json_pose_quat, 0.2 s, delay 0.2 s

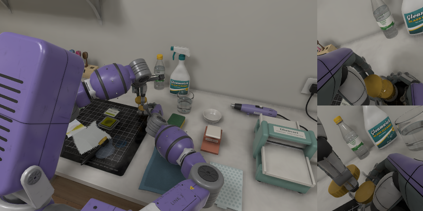R 736 -12 30, 37 83 -42, 90 -43 -5, 47, tips 15 13 125, 23 74 126, 6 75 126, -10 40 66. L 721 -5 101, -1 0 -100, -85 -53 1, 47, tips 15 -16 124, 23 -78 125, 6 -79 125, -10 -43 56. Camera 5 -328 654, 76 25 -60, 33 -94 2
{"right": {"position": [0.736, -0.012, 0.030], "rotation": [0.304, -0.718, -0.441, -0.444], "gripper": 0.047, "thumb": [0.015, 0.013, 0.125], "index": [0.023, 0.074, 0.126], "middle": [0.006, 0.075, 0.126], "ring": [-0.010, 0.040, 0.066]}, "left": {"position": [0.721, -0.005, 0.101], "rotation": [0.003, 0.876, -0.482, -0.002], "gripper": 0.047, "thumb": [0.015, -0.016, 0.124], "index": [0.023, -0.078, 0.125], "middle": [0.006, -0.079, 0.125], "ring": [-0.010, -0.043, 0.056]}}

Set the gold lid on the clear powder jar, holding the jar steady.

{"right": {"gripper": 0.029, "thumb": [0.017, 0.031, 0.121], "index": [0.023, 0.064, 0.123], "middle": [0.006, 0.066, 0.123], "ring": [-0.010, 0.040, 0.064]}, "left": {"position": [0.731, -0.006, 0.098], "rotation": [0.001, 0.870, -0.492, -0.002], "gripper": 0.032, "thumb": [0.016, -0.025, 0.123], "index": [0.023, -0.074, 0.125], "middle": [0.006, -0.075, 0.125]}}
